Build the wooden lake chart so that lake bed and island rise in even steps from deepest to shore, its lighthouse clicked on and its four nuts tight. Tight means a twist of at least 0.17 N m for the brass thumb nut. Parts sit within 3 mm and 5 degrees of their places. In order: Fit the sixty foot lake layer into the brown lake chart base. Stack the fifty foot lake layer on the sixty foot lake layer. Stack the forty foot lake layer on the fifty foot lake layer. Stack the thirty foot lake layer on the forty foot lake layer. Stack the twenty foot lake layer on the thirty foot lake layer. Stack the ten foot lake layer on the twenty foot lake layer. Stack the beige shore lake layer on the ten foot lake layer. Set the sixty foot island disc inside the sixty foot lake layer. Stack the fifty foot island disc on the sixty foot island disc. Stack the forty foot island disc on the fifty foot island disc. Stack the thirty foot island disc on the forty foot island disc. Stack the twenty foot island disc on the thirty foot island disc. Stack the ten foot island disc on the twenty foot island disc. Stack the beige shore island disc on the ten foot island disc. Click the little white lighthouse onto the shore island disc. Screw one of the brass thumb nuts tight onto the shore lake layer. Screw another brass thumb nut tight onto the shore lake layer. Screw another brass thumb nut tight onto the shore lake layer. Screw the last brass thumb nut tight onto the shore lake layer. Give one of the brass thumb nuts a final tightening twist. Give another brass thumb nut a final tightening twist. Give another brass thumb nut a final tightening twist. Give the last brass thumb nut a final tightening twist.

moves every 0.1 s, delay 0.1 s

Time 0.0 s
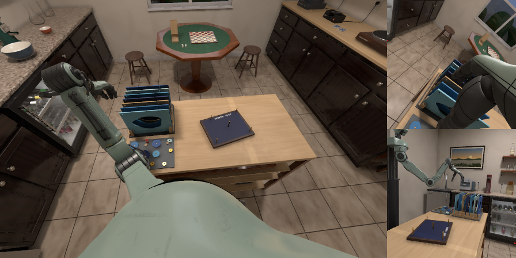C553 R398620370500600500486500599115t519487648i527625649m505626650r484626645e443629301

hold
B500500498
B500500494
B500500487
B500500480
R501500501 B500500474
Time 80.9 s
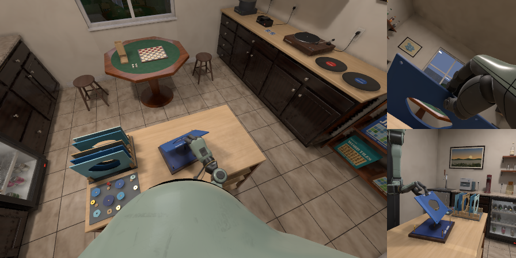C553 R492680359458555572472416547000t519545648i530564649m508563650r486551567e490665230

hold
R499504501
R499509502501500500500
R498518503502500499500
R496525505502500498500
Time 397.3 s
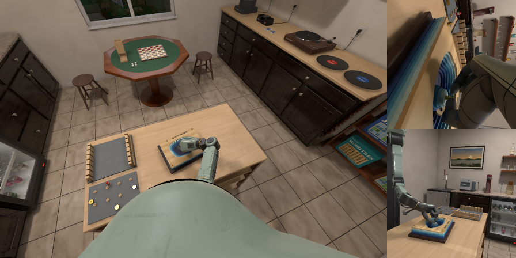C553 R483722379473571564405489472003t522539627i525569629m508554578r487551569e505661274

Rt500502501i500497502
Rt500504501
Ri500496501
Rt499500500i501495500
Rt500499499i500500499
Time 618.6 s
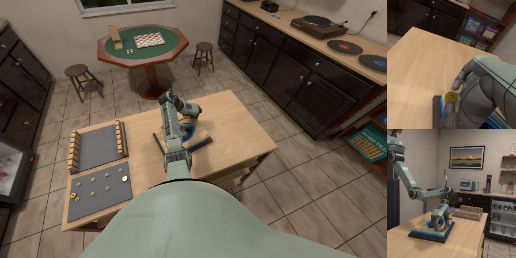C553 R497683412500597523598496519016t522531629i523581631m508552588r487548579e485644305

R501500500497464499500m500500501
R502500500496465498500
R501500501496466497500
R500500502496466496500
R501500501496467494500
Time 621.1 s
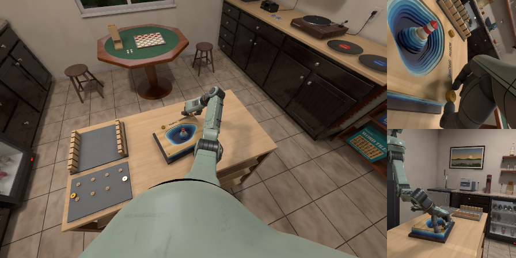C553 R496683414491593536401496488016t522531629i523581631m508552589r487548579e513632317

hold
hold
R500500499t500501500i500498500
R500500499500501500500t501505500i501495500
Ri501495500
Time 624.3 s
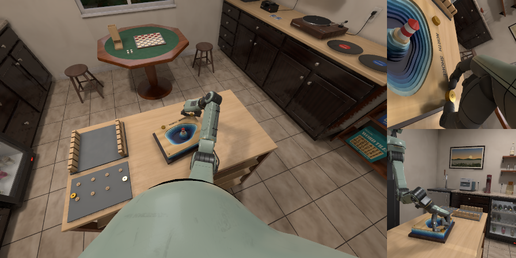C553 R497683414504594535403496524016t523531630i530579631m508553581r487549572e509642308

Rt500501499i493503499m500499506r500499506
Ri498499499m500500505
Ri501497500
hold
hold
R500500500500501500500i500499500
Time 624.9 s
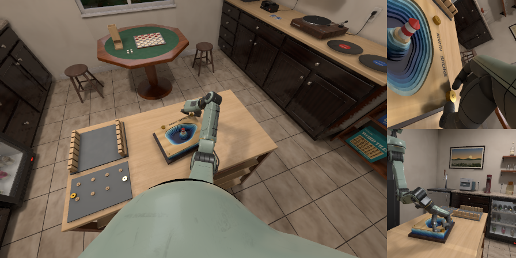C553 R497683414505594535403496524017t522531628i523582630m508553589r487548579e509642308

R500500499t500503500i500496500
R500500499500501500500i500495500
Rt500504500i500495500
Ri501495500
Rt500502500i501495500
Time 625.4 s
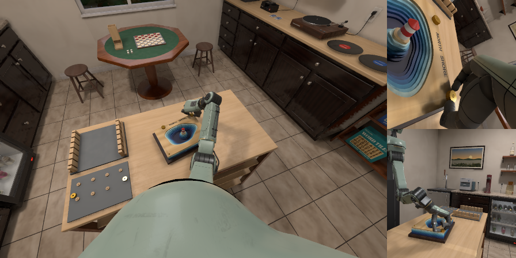C553 R497683414505594535403496526012t523534629i523577630m508553589r487548579e509642307

Rt500498500i500499500
R500500500500501500500t500503498i500496497m500500499r500500499
R500501500499503500500t501509496i502491495m500500496r500500496
R500500500499506500500t501512495i502487494
R500499499498511501500i502488495m500500496r500500496
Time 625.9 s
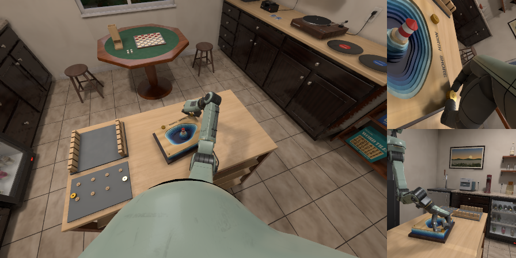C553 R497683414506594534404496529008t523536628i524574630m508553587r487548577e509642307

R500500499497516502500t501513495i502487494m500500496r500500497
R500500500497515501500m500500496r500500497
R501500500498510501500t503513495m500500496r500501497
R501500501499505501500m500500496r500501497
hold
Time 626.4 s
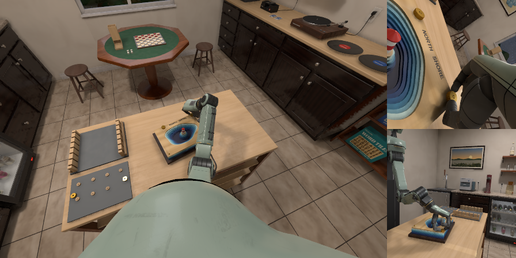C553 R497683413511595528413495549008t520536628i524574630m508553581r487549572e507645304

Rt505513494m500500497r500501497
hold
R501500500500502500500i502487494m500501498r500501498
R501500500499506500500
R501500501497509501500m500501499r500502499
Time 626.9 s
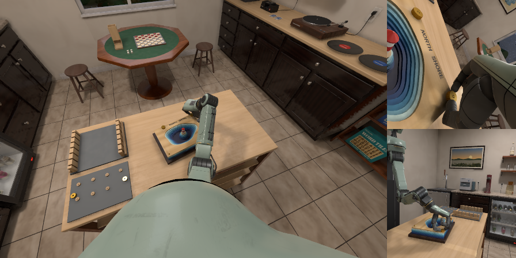C553 R497683413511596527414495551008t520536628i524574630m508554577r487550568e507645303

R500500500497511502500
R500500500497511502500
R500500500498507501500
R501500500500503500500
hold
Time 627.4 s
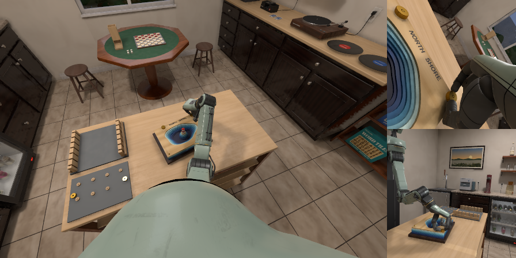C553 R497683413512597521423496563008t520536628i524574630m508554576r487552567e506646303

hold
R500500500498506501500
R501500500497510502500
R501500500497512502500
R501500500498511502500t506513494i502487495
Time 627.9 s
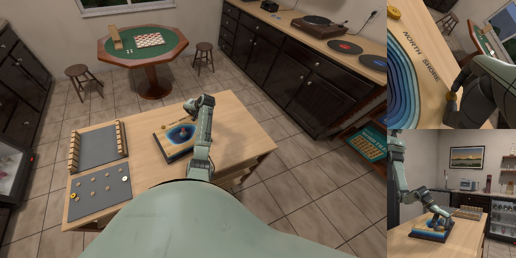C553 R498683413512598518429496570008t520536628i524574630m508554576r487552567e505646302

R501500500499507502500
hold
hold
R501501500499506501500
R501501500497510502500
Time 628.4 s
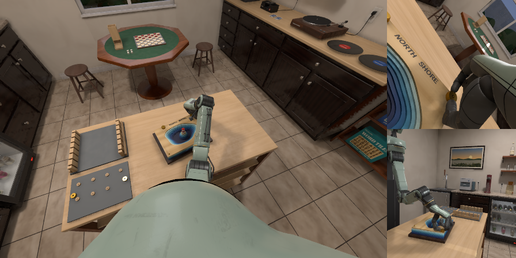C553 R498683413511598515436495577008t520536628i524574630m508554576r487552567e504647301

R501501501497512502500
R502501501498511503500
R501501500499507502500
hold
R501501500
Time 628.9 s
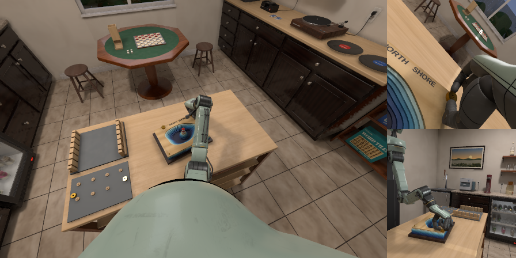C553 R498683413509599510450496586008t521536629i524574630m508554576r487552567e503648301

Rt506514494
Rt505510495i502491496
Rt502504499i501497499
Rt499500500i500500501
Rt499499500i499500500
Rt499498500i499500500
Rt500498500i500500499
Rt500496500i500503499
Rt501495500i499506499m500499504r500498503
Rt501497500i499507500m500500507r500497507
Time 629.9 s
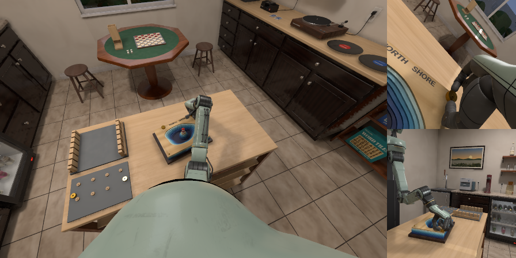C553 R498684413509599510450496586013t520533629i523576631m508554576r487552567e503648300

Rt502500500i500503500m500500507r500497508
Rm500500507r500498507
Ri500499500m500499506r500499505
Rm500499505r500500504
hold
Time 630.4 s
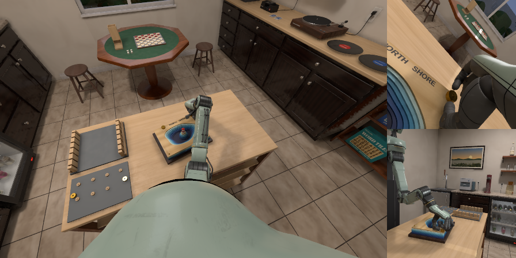C553 R498684413509599510450496586017t522531629i523582630m508553586r487548577e503648300

Rm500500502
hold
R500499500
R500498500500498500500
R501497499501494499500
R501498499502489497500
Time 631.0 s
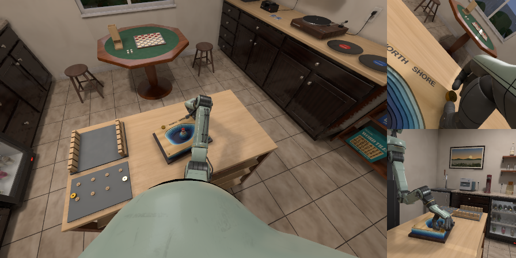C553 R498683413509599510449496586016t522532629i523582630m508553590r487548580e503648301

R500498499505480494500
R499498500507472493500
R499499500508468493500
R500500500508467495500
R500501499507467497500
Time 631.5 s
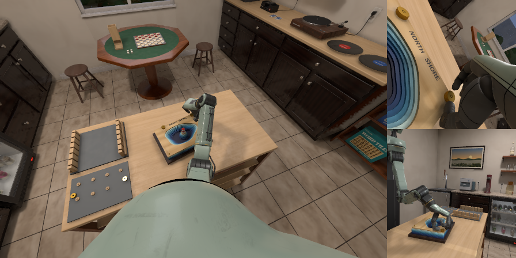C553 R498682413511596527414496552016t522532629i523582630m508553590r487548580e507645304

R501502500505467498500
R500503500503469499500
R500502500502473500500
R500501500500480500500
R500501500499488500500
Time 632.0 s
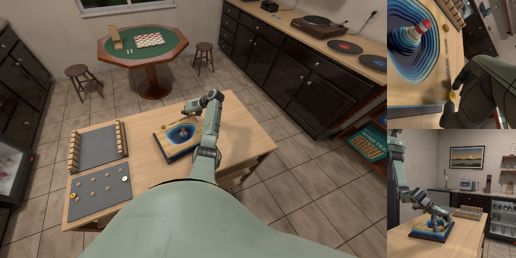C553 R497683413496593537400496501016t522532629i523582630m508553590r487548580e512636313

R499500500499494500500
hold
hold
hold
R500501500500501500500t500503500i500497500
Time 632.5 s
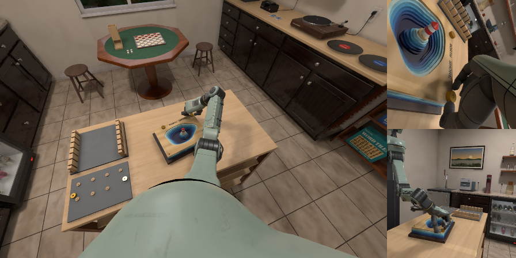C553 R497683414492593536401496489016t522532629i523581630m508553590r487548580e513631318

R500501500501502500500t500505500i501495500
hold
R499500499500501500500i500495500
R499500500t500497500i500495500
Ri500495500
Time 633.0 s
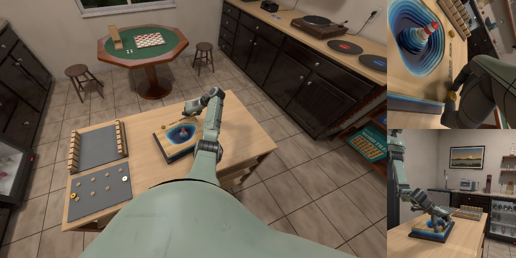C553 R497683413493593536400496491010t522535629i523576631m508553590r487548580e513633316

Rt501503498i501497498m500500499
Rt501513495i502490494m500500496r500500497
R501501500500502500500t502521491i503483490r500500496
R500500500500505500500i503482490m500500496
R500500500500510500500t502514494i503486493m500500496r500500497
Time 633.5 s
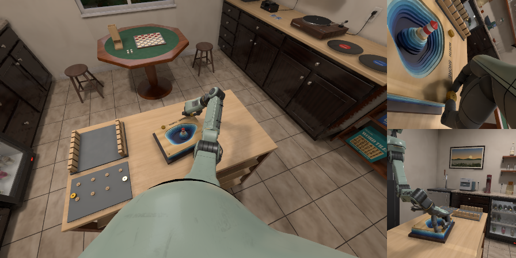C553 R496683413493593536400496493008t522536628i524574630m508553586r487549576e513633316

R500500500500514500500t502514494i503487494m500500496r500500497
R500500501500513500500t503516493i503485493m500500496r500500497
R500500501500509500500t503518491i503483491m500500496r500501497
R500501500500505500500t504520490i503481490m500500496r500501497
Rt505523487i503479488m500500497r500501497
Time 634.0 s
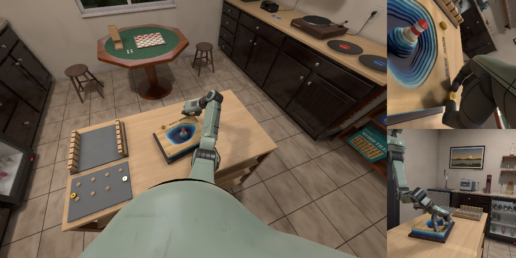C553 R497683414501593537401496513008t520536629i525573630m508553580r487549572e511639310

Rt505523488m500501497r500501497
hold
R501501501500501500500r500501498
R501501501500504500500
R500501501499508501500
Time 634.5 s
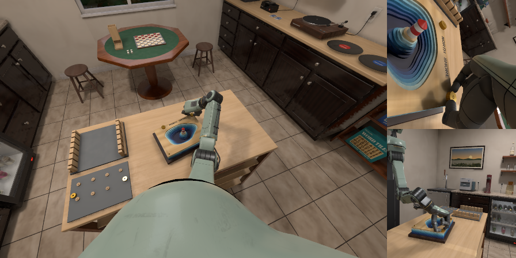C553 R497683414502593537401496514008t520536629i524573630m508554576r487551568e510640310

R500501501499510501500
R500501501499509500500
R500501501499506500500
hold
hold
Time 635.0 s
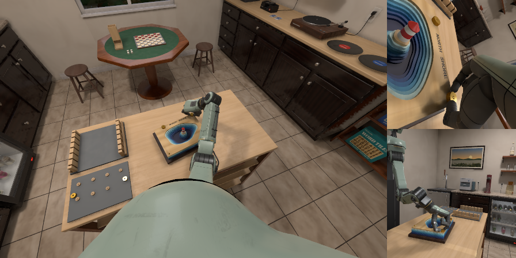C553 R497683414505594535404496527008t519536629i524573631m508554576r487551568e509642307

R500501501499505500500
R500501501499508500500
R500501501498509500500
R500501502498509501500
R500501502499506500500t509523487i504479488r500501500
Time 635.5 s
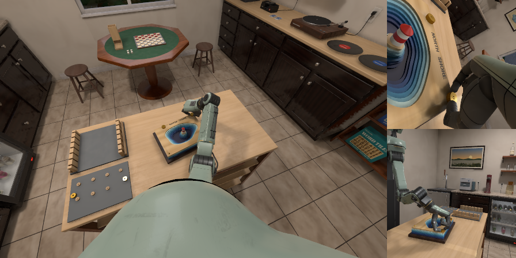C553 R497683414508594532407496537008t518536629i524573630m508554576r487551568e508644306

R500501501
R500501500500501500500
R500501500
hold
R500501500499504500500
R500501500498508501500
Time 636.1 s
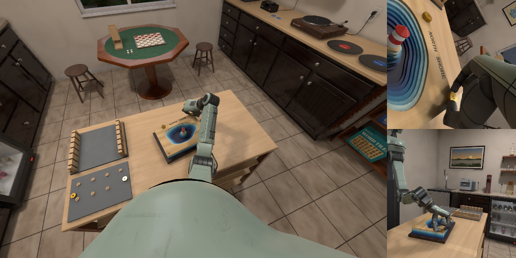C553 R497683414509595531408495540008t518536629i524573630m508554576r487552568e508644305

R500501500498510501500
R500501500498510501500
hold
hold
hold
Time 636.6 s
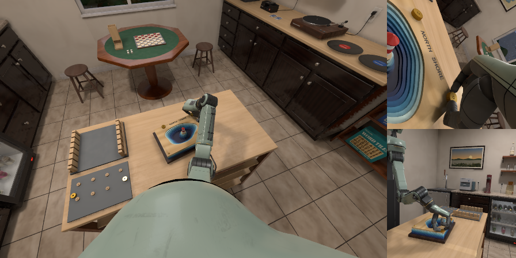C553 R497683414511596527415496552008t518536629i524573630m508554576r487552568e506645303

R500501500499505501500
R500501501498509501500
R500501501497510502500
R500501500497509502500
R500501500499506501500
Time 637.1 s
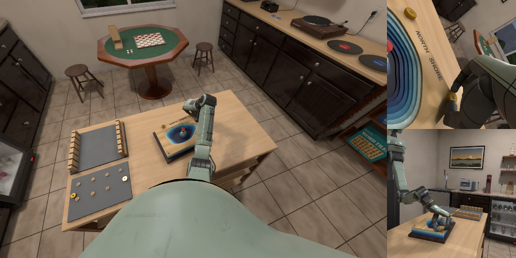C553 R498683414512596523420496560008t518536629i524573630m508554576r487552568e506646303

hold
hold
Rt505513494i502489495
Rt500499500i500499500
Ri500501500
Rt500499500
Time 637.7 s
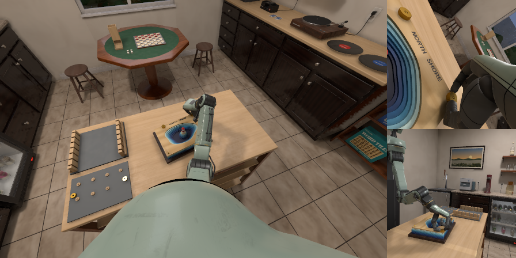C553 R498683413512597522423495563008t518536629i524573631m508554576r487552568e505646302

Rt501499500i500501500
R500501501i500502500
Rt500495500i499506500m500500501r500500501
Rt502494500i499507500m500499506r500498505
Rt503494500i499505500m500500507r500497508
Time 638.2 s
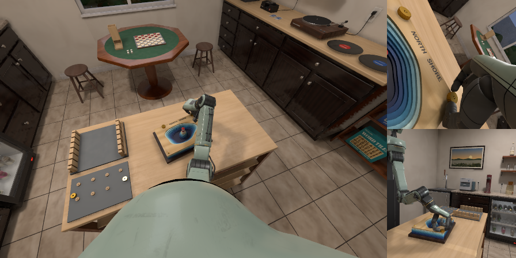C553 R498683413512597522423495564015t518532629i523578630m508554577r487552568e505646302

Rt505497500m500500507r500497508
Rm500500507r500499506
Rt503500500m500499506r500500504
hold
Rt501501500
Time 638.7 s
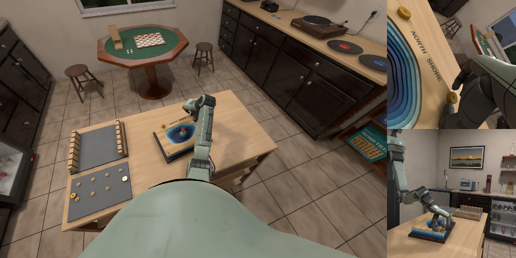C553 R498683413512597522423495564019t523528629i523581631m508553588r487549578e505646302

Rm500500501r500500501
Rt500499500i500501500
R500500500500501500500t500498500
Ri500501500
R500500500500500500500t499499500
R500499500
R500498500
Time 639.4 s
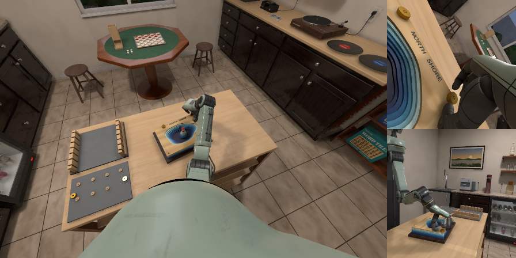C553 R498683413513597522424496564021t523527628i523583631m508552590r487549580e505646302

R498494499t499501500
R495488497499499500500t499502500
R487485492
R477485486499498501500
R467489480498498501500t500501500
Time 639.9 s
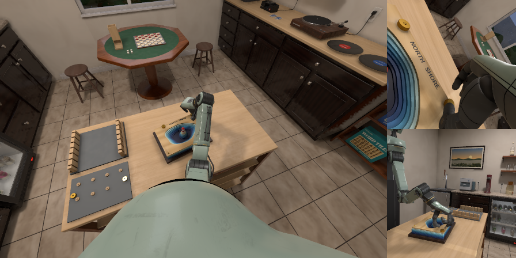C553 R493678411512597521423496563020t522529628i523583631m508552590r487549580e504647302

R459492476497497501500
R455496472496497501500
R454497471496497502500
R456497470496497502500
R458497468497497502500
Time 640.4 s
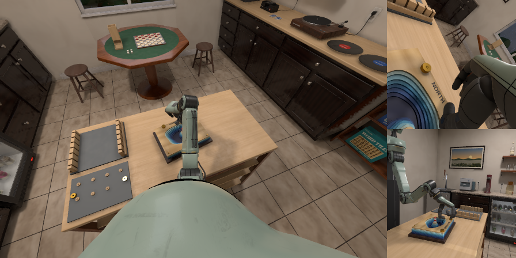C553 R470675396509598516420497559019t522530628i523583631m508552590r487549580e496652295

R459499466497497502500
R461500463496496501500
R463500461496496501500
R464500460497497502500
R466500459497497502500
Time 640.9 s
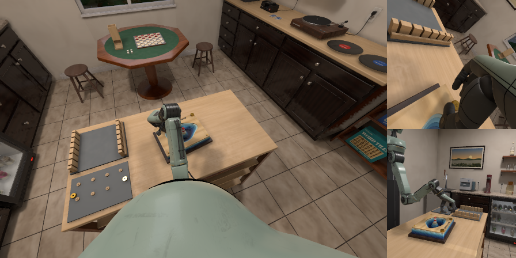C553 R448674376506599511416499555019t522530628i523583631m508552590r487549580e489657284

R468500458497497502500
R469501457497498501500
R470503456496498501500
R471505456496497502500
R473509455497497502500
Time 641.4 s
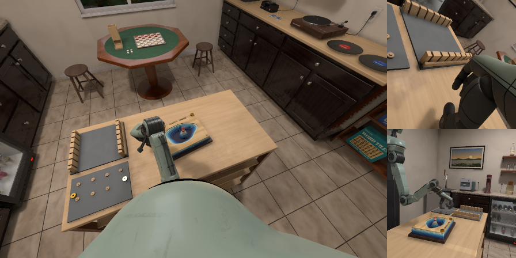C553 R430675352503600506414500551019t522530628i523583631m508552590r487549580e486661271

R475512455498497501500
R476514455497498501500
R477516455497498501500
R478516456497497502500
R481515460
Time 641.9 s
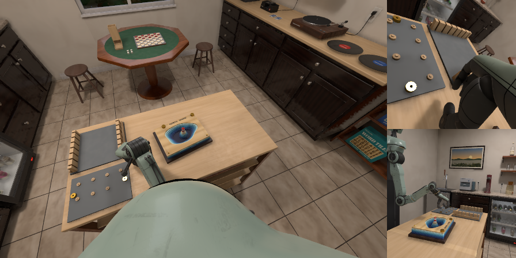C553 R416682327502600502412500547019t522530628i523583631m508552590r487549580e488665256

R484513469498499501500
R489510480499499501500
R495506490499499501500
R498502497
R500501500
